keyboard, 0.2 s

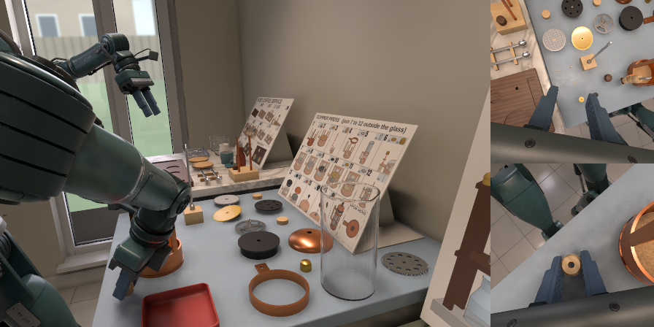R -237 339 498, -49 86 12, 22 -1 97, 23. L -276 57 921, 41 91 -10, -23 0 -97, 38. Base. Camera 367, -1 24 97, 100 6 0

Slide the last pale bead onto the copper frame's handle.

R> r38 x6
